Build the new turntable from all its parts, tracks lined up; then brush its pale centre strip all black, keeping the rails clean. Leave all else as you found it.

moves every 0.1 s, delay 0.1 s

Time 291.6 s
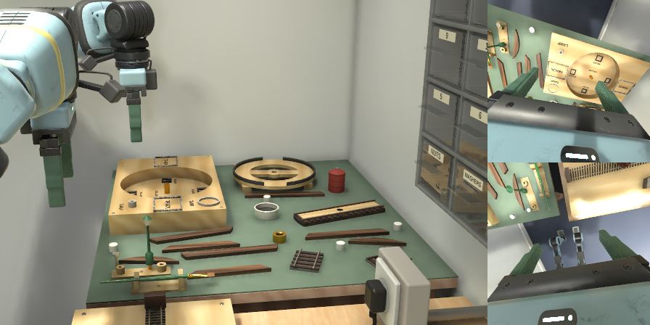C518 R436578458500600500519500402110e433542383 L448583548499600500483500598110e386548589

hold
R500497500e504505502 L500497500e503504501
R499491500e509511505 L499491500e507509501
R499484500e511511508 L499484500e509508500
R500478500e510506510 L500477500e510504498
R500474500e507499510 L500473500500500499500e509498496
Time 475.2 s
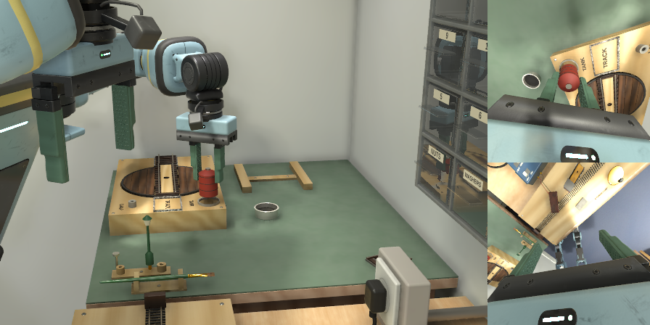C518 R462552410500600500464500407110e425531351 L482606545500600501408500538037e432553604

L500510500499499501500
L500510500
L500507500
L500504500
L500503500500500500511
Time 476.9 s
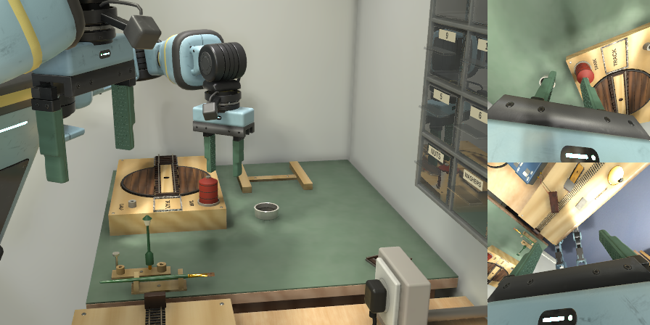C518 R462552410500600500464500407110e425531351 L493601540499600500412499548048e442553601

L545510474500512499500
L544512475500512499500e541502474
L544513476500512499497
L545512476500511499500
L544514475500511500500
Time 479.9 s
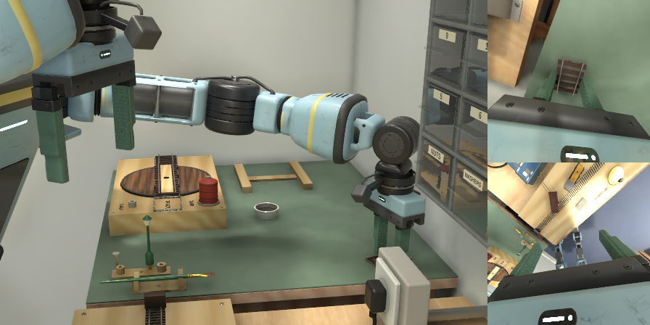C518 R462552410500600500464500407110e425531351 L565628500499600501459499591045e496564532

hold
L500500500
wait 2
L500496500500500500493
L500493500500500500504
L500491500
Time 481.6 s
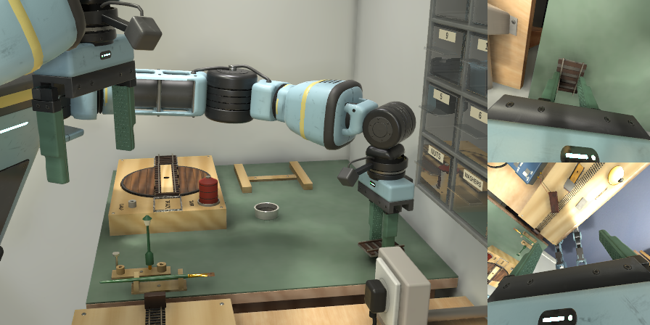C518 R462552410500600500464500407110e425532351 L561621502500600501474499597035e495561542

L483485506500517500500
L484485507500517501500
L484485507500517501500
L484485506500517500500
L487488505500513500500
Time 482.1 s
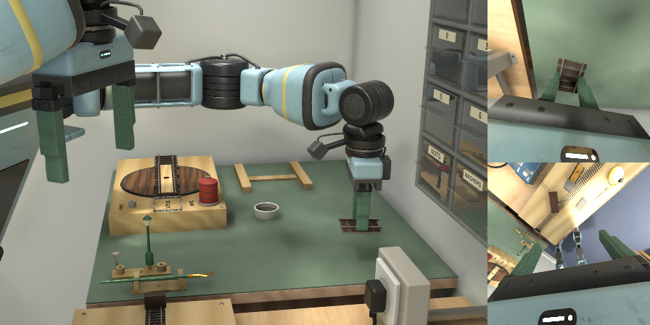C518 R462552410500600500464500407110e425532351 L551611506500600501509499600035e490557556

L491493504500509500500
L495498502
hold
L500500500
hold
B500499501
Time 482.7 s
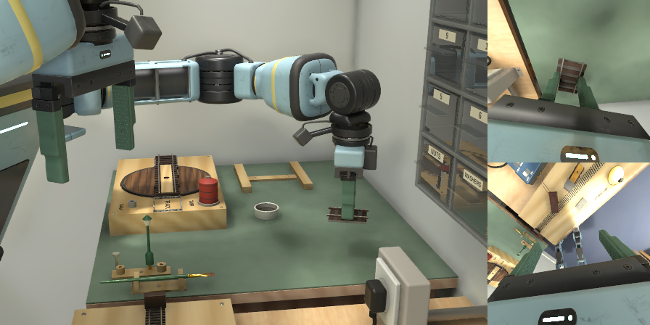C518 R462552410500600500464500407110e425532351 L547609508500600501521499598035e489556558

B495495509
B487488523
B478479539
B472472550
B469469555
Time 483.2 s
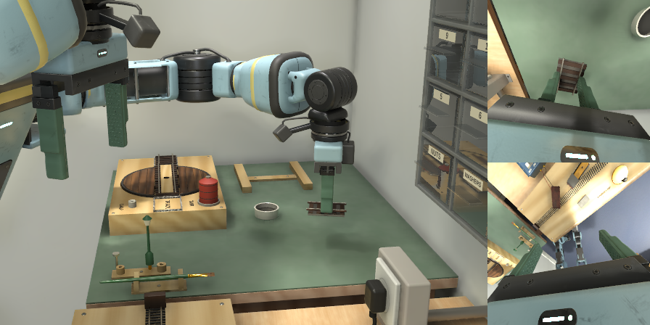C518 R459552414500600500472500404110e426532352 L535609519500600501512499599035e477556563

B470470554
B474473548
B480480536
B489489521
hold
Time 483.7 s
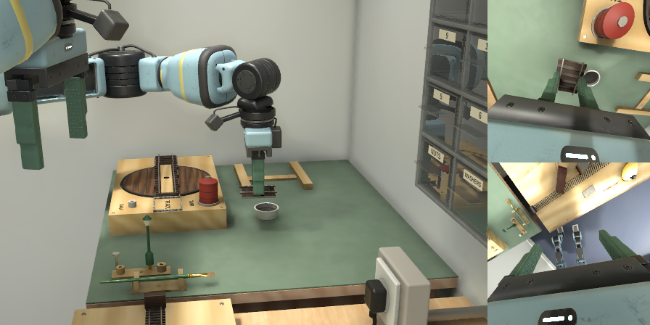C518 R448552420500600500488500401110e428532354 L506608537501600501495499600035e439556571

hold
hold
hold
hold
hold
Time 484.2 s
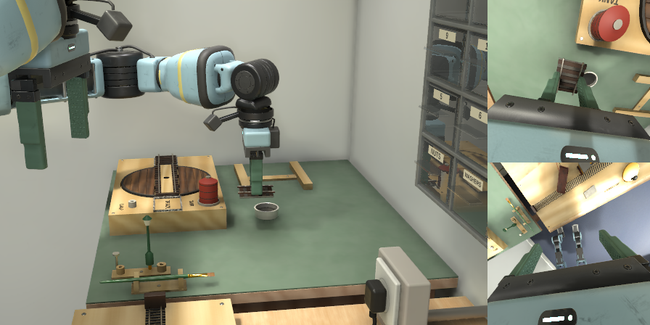C518 R449552421500600500489500401110e429532355 L506609537500600501495499600035e437556571

hold
L498495500500504500500
L495488500500509500500
L491483501500513500500
L487482502500517500500
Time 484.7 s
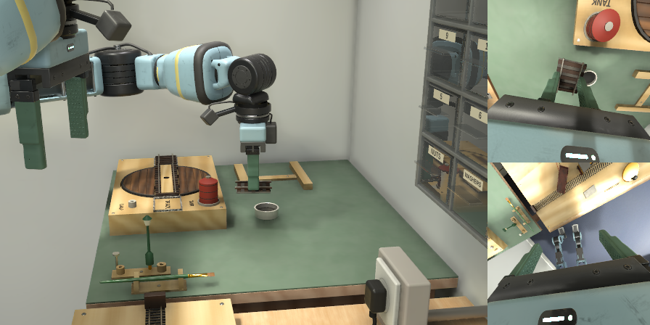C518 R449552421500600500489500401110e429532355 L504605537500600501506499600035e436555573

L484483503500519500500
L481487503500519500500
L479490502500519501500
L477492503500519501500
L476495503500519500500
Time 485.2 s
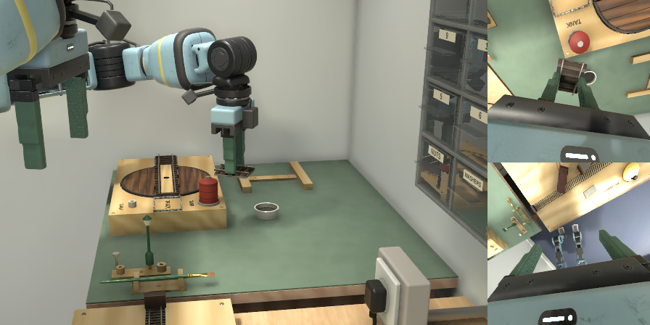C518 R449552421500600500489500401110e429532355 L494598539500600500541500591035e429553580

L474498504500519500500
L473499504500519501500
L473499503500519501500e481497514
L473500503501519500500
L474501503501519500500
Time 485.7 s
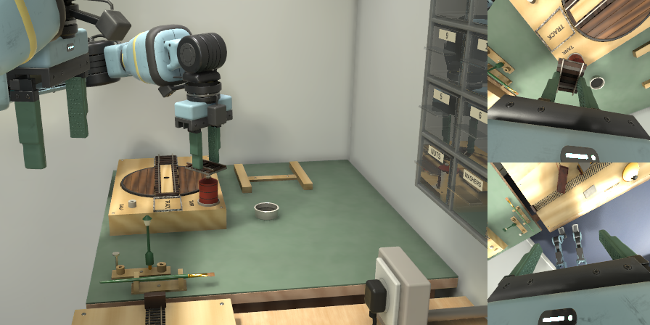C518 R449552421500600500489500401110e429531355 L481597540501600500568499573035e421553586

L475504504500519501500
L477506503500519501500
L479510503500518500500
L482513502500518500500
L485518502500519500500
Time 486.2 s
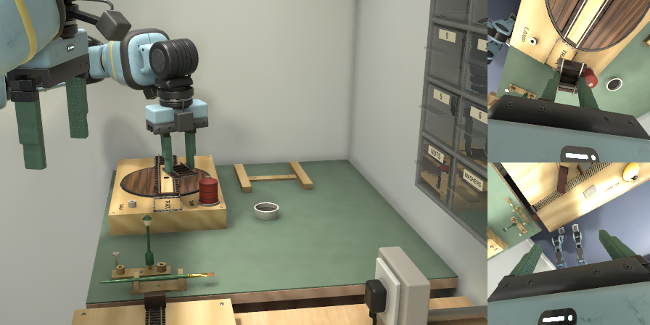C518 R449552421500600500489500401110e429531354 L468600542501600501590499545035e411554592

L487522502500519500500
L490521502500516500500
L494519501500512500500
L498514500500507500500
L499508500500504500500
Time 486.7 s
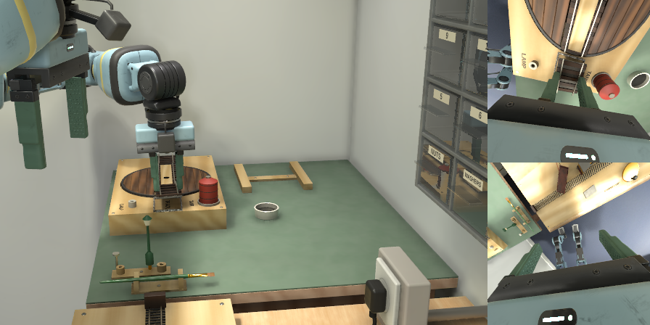C518 R449552421500600500489500401110e429531354 L462611543500600500599500517035e405556594

L499504500
L500502500500501500500
hold
hold
L500500500
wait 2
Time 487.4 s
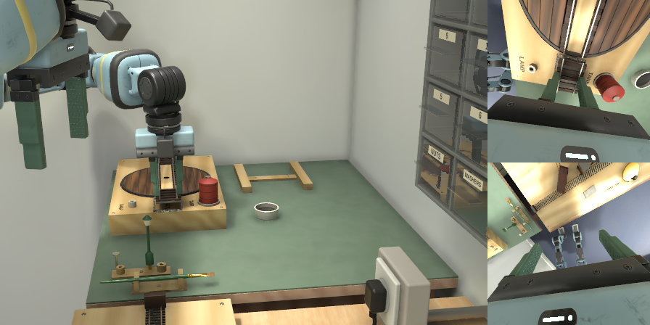C518 R449552421500600500489500401110e429531354 L462613543500600500599500514035e405556594

L499504500500500501500
L499508499500500502500
L499508499
L500506499
L500504500
L500503500500501500510
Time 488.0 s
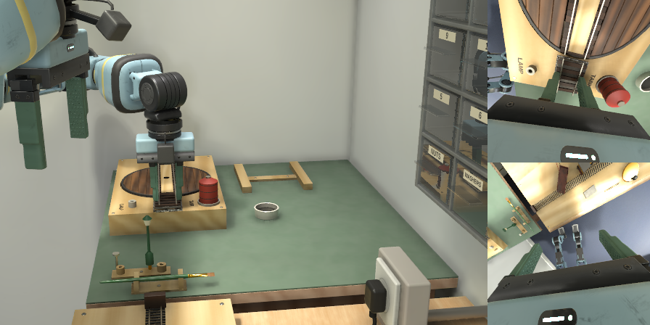C518 R449552421500600500489500401110e429531354 L462616542499600500599501514035e405557594

L500502500500500500507
L500501500500500500500
L500500500
hold
hold
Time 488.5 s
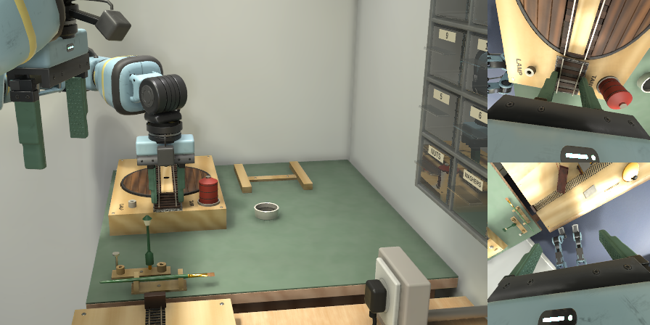C518 R449552421500600500489500401110e429531354 L462616542499600500599501513042e406557594

L500495497499500500500
L500489491498501500497
L499483476494504499500
L498479461490506499497
L498478453488507499500e516494493
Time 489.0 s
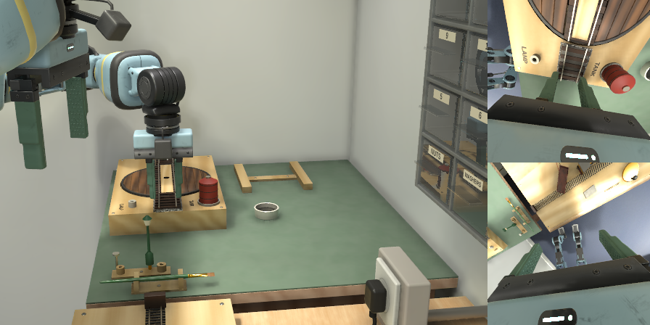C518 R449552421500600500489500401110e429531354 L462611535500600494600501510035e407557594

L498479450487508499497e518495491
L498479449486508500500e519498490
L497482449486508501496
L497488448486508501500
L497498450486507501500
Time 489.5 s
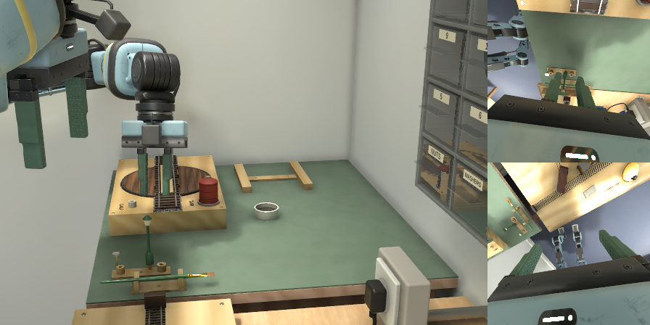C518 R449552421500600500489500401110e429532355 L461600508497595470600501495028e417555588

L498518461489506501500
L499536475493504501500
L500537488e504512496
L500529495
L500519498499500499500
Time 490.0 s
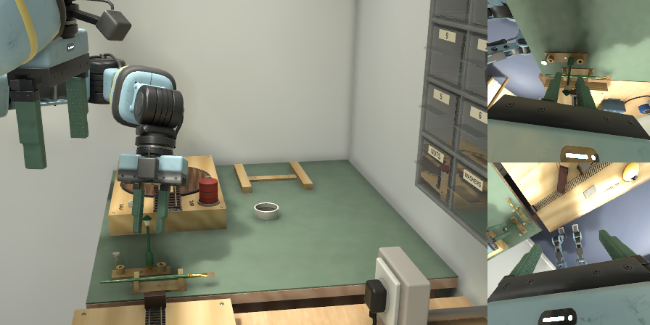C518 R449552421500600500489500401110e429531355 L460614492493590457599501487028e425562582

L500512499
L500506500
L500503500
hold
L500501500
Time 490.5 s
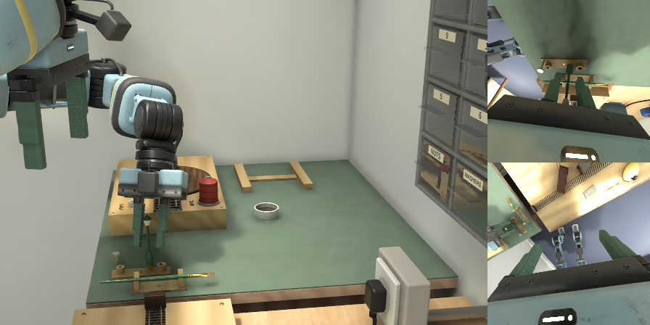C518 R449552421500600500489500401110e429532355 L460618492494590456599501487028e425564582

hold
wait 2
Le501495500
Le501489501
Le502485500
Le503485498
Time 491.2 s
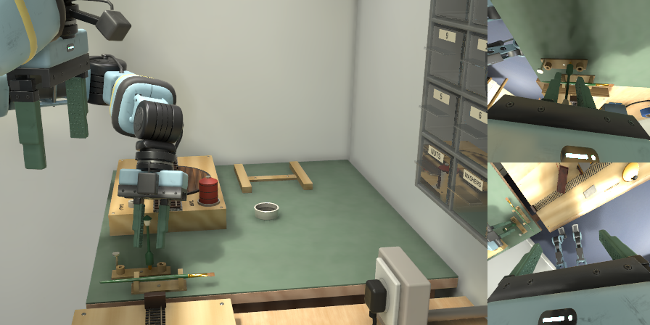C518 R449552421500600500489500401110e429532355 L460618492494590456599501487028e425562582

Le503484498
Le502484499
Le503484497
Le502484498
hold
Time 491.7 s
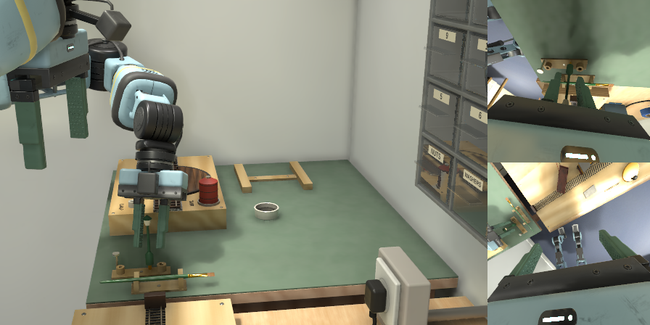C518 R449552421500600500489500401110e429532355 L460618492494590456599501487028e426553582

hold
hold
hold
L500506501
L500512501
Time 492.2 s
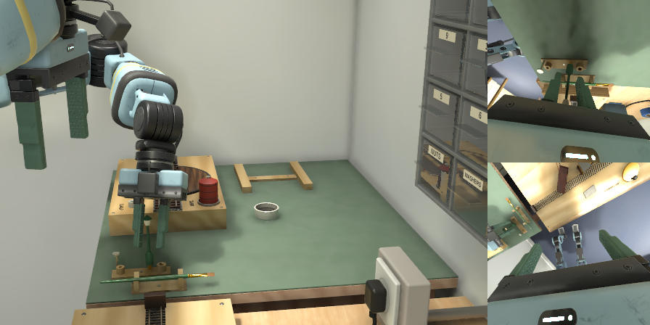C518 R449552421500600500489500401110e429531355 L460618492494590456599501487028e427551581

L500513501
L500510501e502501498
L500506500e502498498
hold
hold
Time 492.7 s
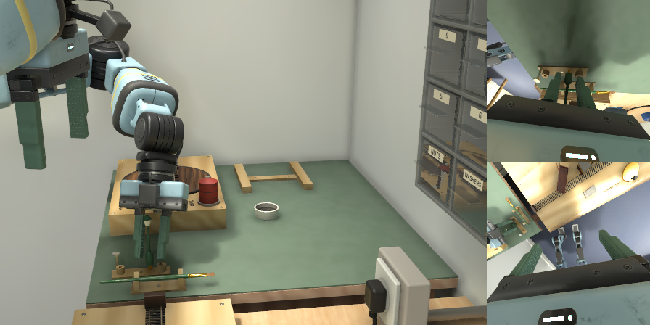C518 R449552421500600500489500401110e429531355 L460623492494590456599501487028e427552581

L500500500500500501479
hold
hold
hold
hold
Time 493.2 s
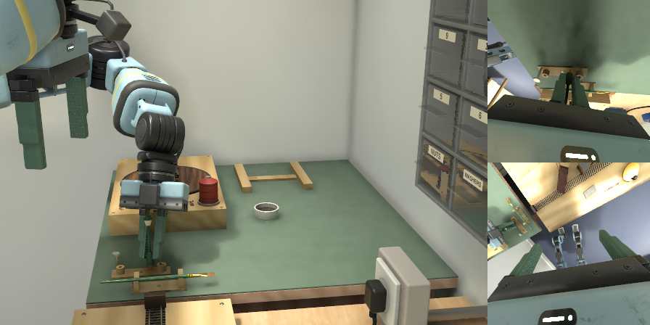C518 R449552421500600500489500401110e429531355 L460623492493590456599502487013e427552581

L500496500
L499492500
L500491501
L500491500
hold
L500498500
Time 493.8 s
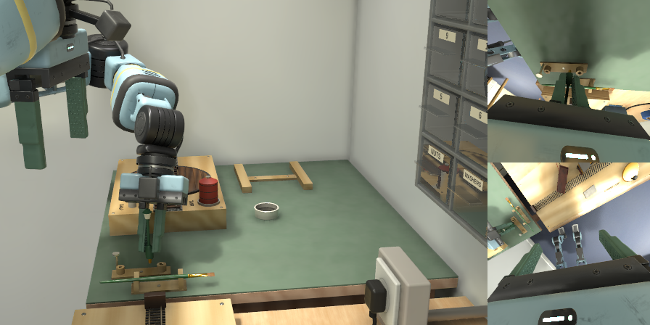C518 R449552421500600500489500401110e429531355 L460620492493590456599501487013e427551581

hold
hold
L497498510
L493496522
L489491535
L486487545
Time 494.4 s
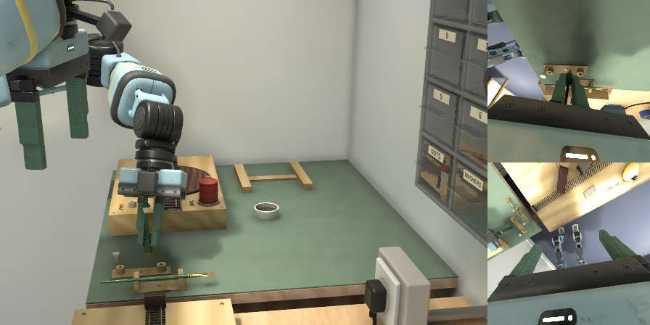C518 R449552421500600500489500401110e429531355 L458618499493590456599501487013e418551587

L484485549501500500500
L484485549
L484485550
L485485549
L486489543
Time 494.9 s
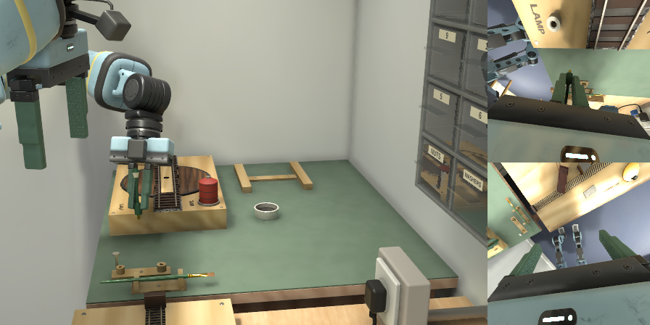C518 R449552421500600500489500401110e429532355 L449610525493590457599501487013e391555599

L489494534
L493498524e480507502
L496501514e488505501
L498502506e495503500
L500501503
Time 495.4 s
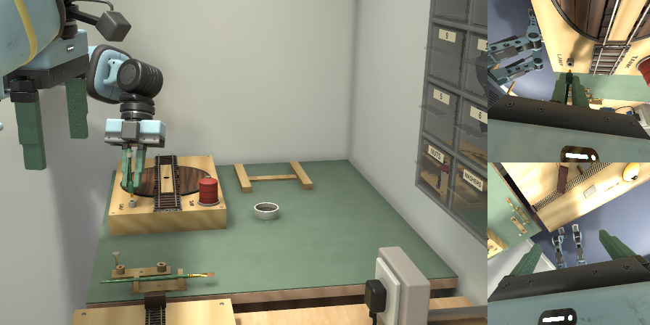C518 R449552421500600500489500401110e429532355 L445607539493590457599501487013e381557600

L500501502
L500501501
hold
hold
hold
L500504500
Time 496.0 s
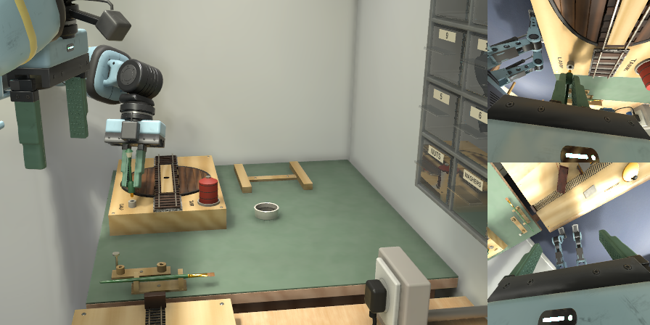C518 R449552421500600500489500401110e429532355 L445608539493590457599501487013e381558600

L500508500
L500509500
L500507500499500499500
L500508499
L500509500500500500500
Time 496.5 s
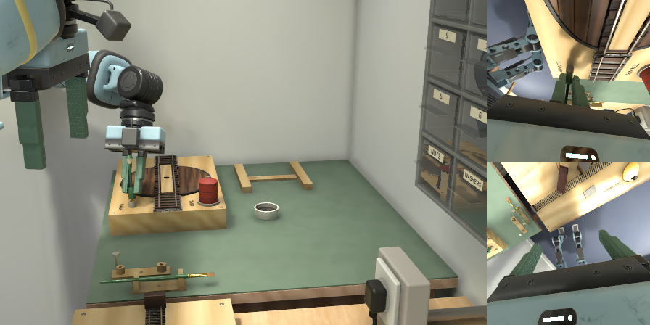C518 R449552421500600500489500401110e429532355 L444611539494590456599501487013e380558600

L500506500
L500503500
hold
hold
L500503500500500500516
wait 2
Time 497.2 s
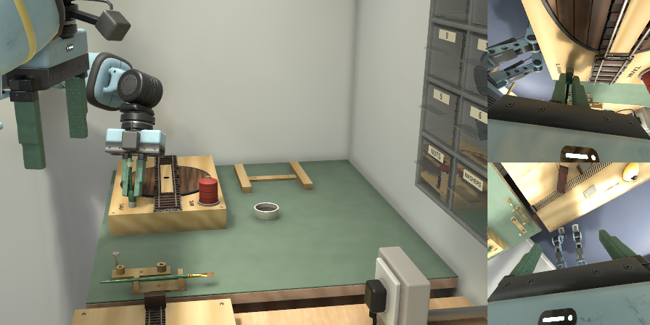C518 R449552421500600500489500401110e429532355 L444613539493590456599501487024e380558600

hold
hold
L500500500
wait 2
L500490500
L500479500
L500469500
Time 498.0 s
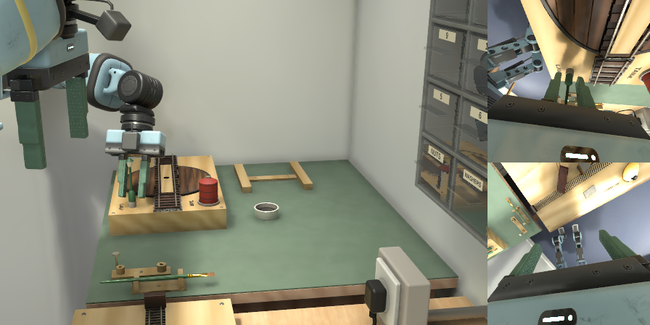C518 R449552421500600500489500401110e429532355 L445611539494590456599501487029e380558600

L499463499
L499460494501500500500
L500463487503501500500
L501477473506504499500
L501494460510506499497
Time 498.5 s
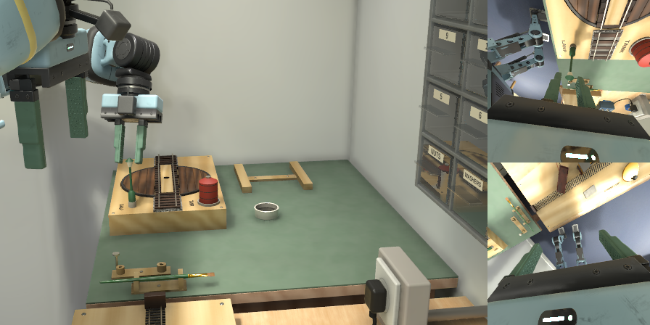C518 R449552421500600500489500401110e429532355 L444593537494591458599501487029e383556600

L500512456512507498500
L501524456512507497500e549484482
L501529457511507497500e552483477
L501528458511507497497e555485471
L501529458511507497500e557490464
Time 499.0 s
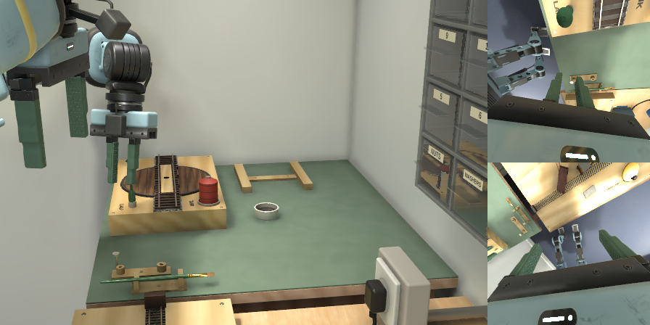C518 R449552421500600500489500401110e429531355 L445599514493598479597501474026e409547592

L501527459510506496500e555492456
L501524465509505496500
L501520472507504497500
L501514482504503498500
L500508490502502499500
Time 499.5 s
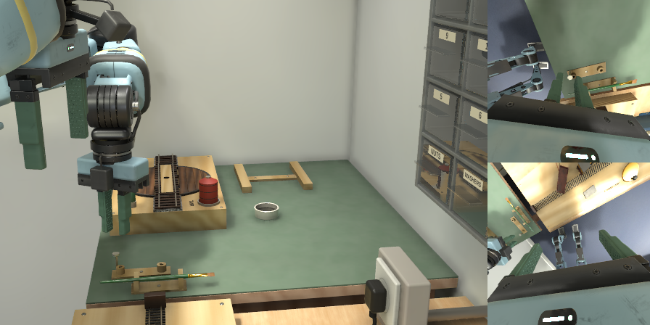C518 R449552421500600500489500401110e429532355 L446613495498600498593501464023e436544571

L500504495
L500502498
L500501499500500500500
L500501499
hold
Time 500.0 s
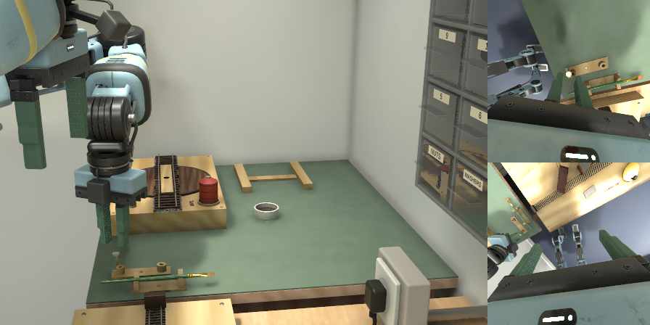C518 R449552421500600500489500401110e429532355 L446616492499600500593501463023e440545567

hold
hold
L500506501
L500511502501501500500
L500512501
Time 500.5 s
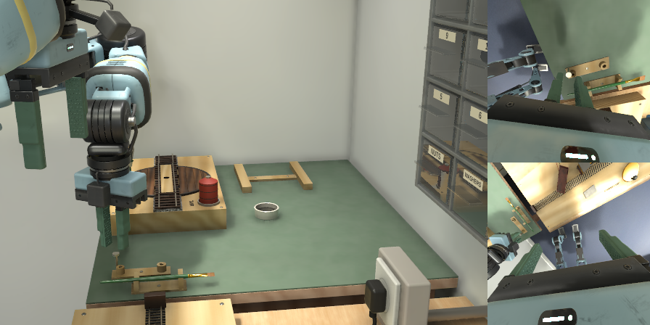C518 R449552421500600500489500401110e429532355 L446618492499600501593501462023e440546567

L500509500
L500505500
hold
hold
L500500500500500500486
hold
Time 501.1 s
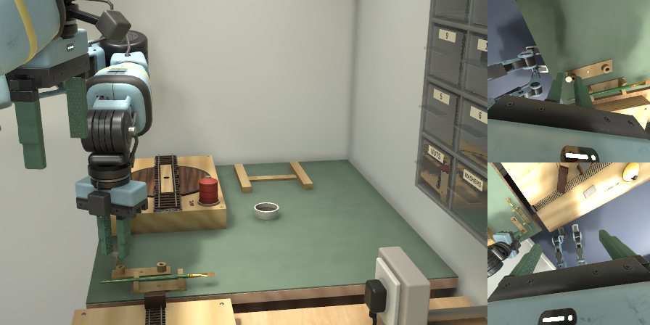C518 R449552421500600500489500401110e429532355 L446621492499600501592502462022e441547566

hold
hold
hold
L500496500
L500492500
L500490500
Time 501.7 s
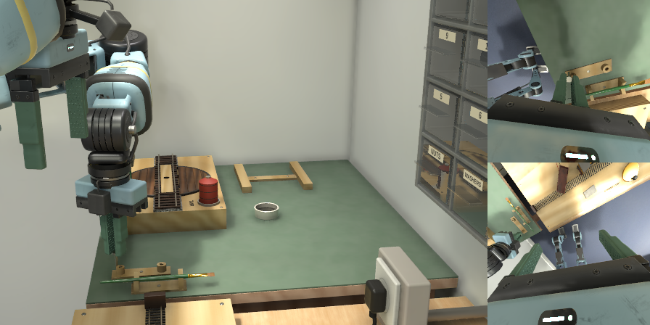C518 R449552421500600500489500401110e429532355 L446619492499600501592502462011e440546566

L500491500
L500494500
Le500496500
hold
hold
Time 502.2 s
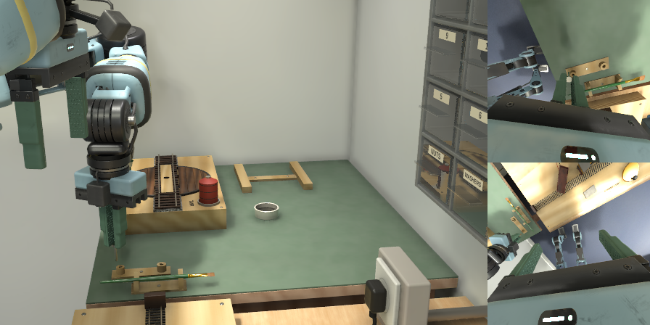C518 R449552421500600500489500401110e429532355 L446616492499600501592501462011e440545567

L500490503500503500500
L501477506500506500500
L501463511500510500500
L502455517500513500500e481481518
L504456527500516500500e474485525
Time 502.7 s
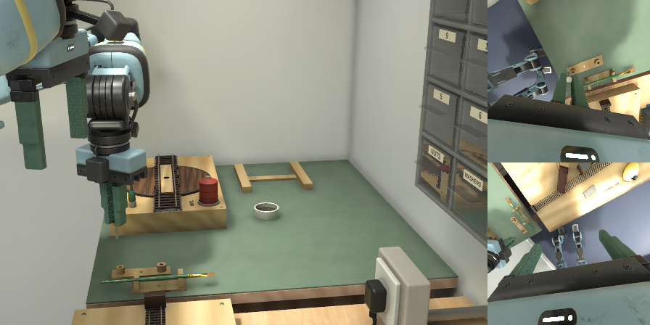C518 R449552421500600500489500401110e429532355 L446602497499600501586501449011e434539572

L505465537500517500500e469496529
L506478546501517500500e465505532
L507490552501516500500e461513533
L508497554501515500500e459518532
L508499554501514500500e461519526
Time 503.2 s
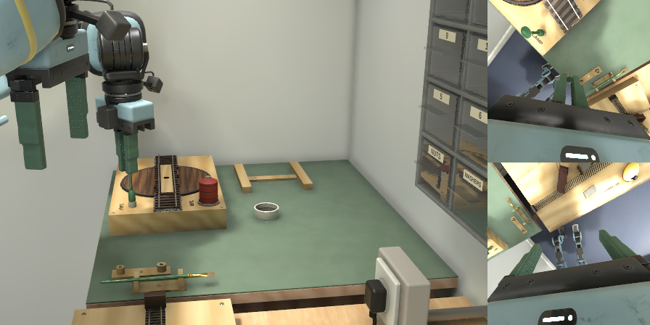C518 R449552421500600500489500401110e429532355 L449591518499600501569501428011e419540586

L508499554501515500500e462516521
L508499555501515500500
L508499554501515500500
L508500554501515500500
L508501554501515500500
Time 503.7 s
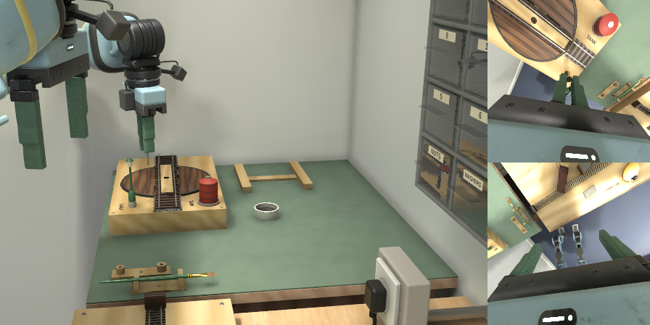C518 R449552421500600500489500401110e429532355 L453591548499600501547501412011e398549597

L507504553500515500500
L507515549500515500500
L507526543501515500500
L505529530501513499500
L503527517501509499500
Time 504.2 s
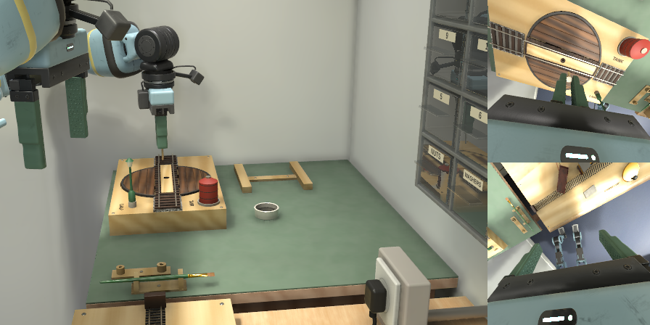C518 R449552421500600500489500401110e429532355 L456598574499600501521501402011e386555600

L502520508501506500500
L501512503
L501506501500501499500
L500503501
hold
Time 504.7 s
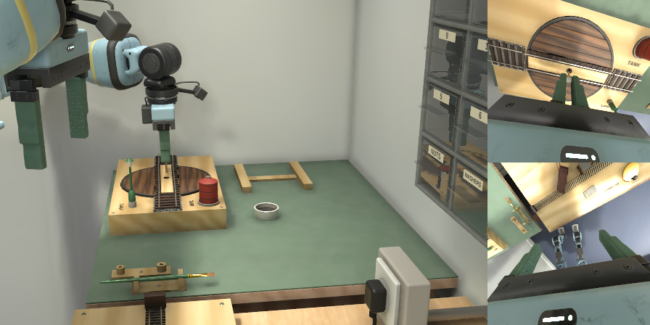C518 R449552421500600500489500401110e429532355 L457606577500600501514501401011e384556600

L500501500
hold
hold
hold
L500505499499501501500
L500510498499501502500
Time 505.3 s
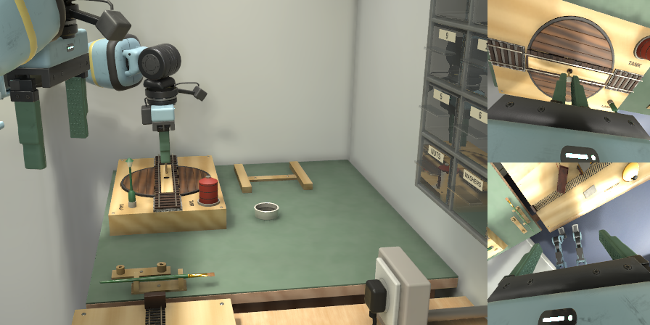C518 R449552421500600500489500401110e429532355 L457607577500600501514501401011e383556600

L500511498
L500508499
L500507500
L500507500
L500507500
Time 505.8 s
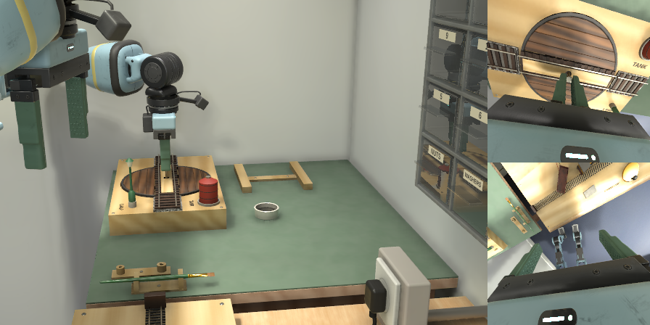C518 R449552421500600500489500401110e429532355 L457611577498600501513501401011e384556600

L500507500499500500500
L500508500
L500508500
L500505500
hold
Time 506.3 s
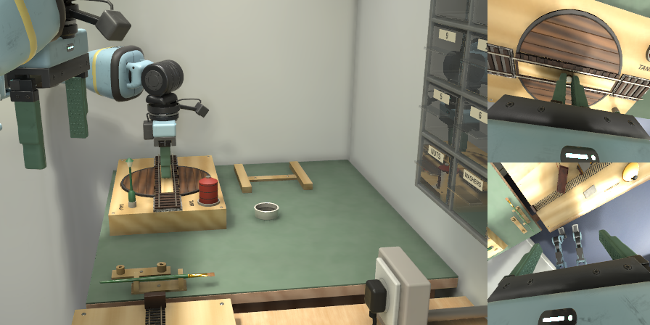C518 R449552421500600500489500401110e429532355 L457615577498600500513500401011e384556600

L500500500
hold
L500500500500500500507
hold
hold
hold
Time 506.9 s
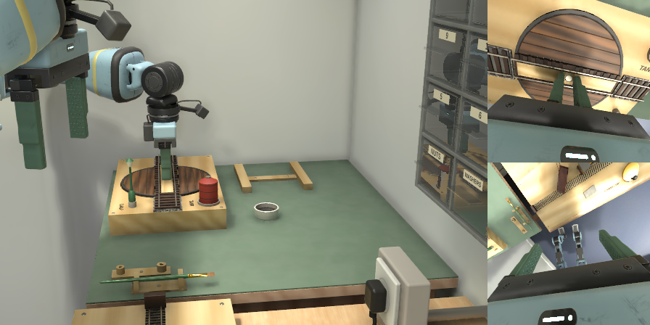C518 R449552421500600500489500401110e429532355 L457616577498600500513500401018e384556600

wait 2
L501492496501500498500
L502483489501500496500
L504476475501500492500
L506475461501500489500
L507483451501500488500
